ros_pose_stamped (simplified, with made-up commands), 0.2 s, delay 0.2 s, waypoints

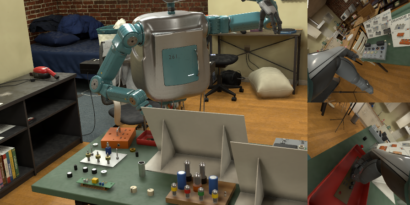R 290 -208 24, 6 -4 -100, 72 69 1, 18, tips 15 30 124, 24 64 125, 6 63 124. L 415 315 493, 0 0 -100, -100 0 0, 96, tips 15 12 123, 21 -106 124, 4 -106 125. Base. Camera 1996 -953 807, -88 37 -31, 41 91 -6
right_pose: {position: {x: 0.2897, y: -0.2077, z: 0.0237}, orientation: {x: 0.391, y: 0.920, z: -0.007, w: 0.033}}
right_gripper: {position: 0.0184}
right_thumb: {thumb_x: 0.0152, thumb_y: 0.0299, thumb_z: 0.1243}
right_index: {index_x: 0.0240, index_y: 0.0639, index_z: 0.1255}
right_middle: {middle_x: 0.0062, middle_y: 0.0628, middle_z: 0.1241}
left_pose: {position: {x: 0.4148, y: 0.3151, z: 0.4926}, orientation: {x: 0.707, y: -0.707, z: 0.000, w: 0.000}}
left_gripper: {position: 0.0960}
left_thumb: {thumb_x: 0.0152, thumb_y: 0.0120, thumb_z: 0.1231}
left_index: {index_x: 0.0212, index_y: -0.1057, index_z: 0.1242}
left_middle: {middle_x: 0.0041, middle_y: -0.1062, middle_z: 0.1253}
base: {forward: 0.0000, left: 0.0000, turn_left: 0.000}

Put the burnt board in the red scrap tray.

right_pose: {position: {x: 0.2893, y: -0.2084, z: 0.0228}, orientation: {x: 0.392, y: 0.920, z: -0.010, w: 0.032}}
right_gripper: {position: 0.0262}
right_thumb: {thumb_x: 0.0152, thumb_y: 0.0255, thumb_z: 0.1244}
right_index: {index_x: 0.0239, index_y: 0.0685, index_z: 0.1254}
right_middle: {middle_x: 0.0064, middle_y: 0.0680, middle_z: 0.1251}
left_pose: {position: {x: 0.4150, y: 0.3149, z: 0.4926}, orientation: {x: 0.707, y: -0.707, z: 0.000, w: 0.000}}
base: {forward: -0.0001, left: -0.0003, turn_left: 0.000}
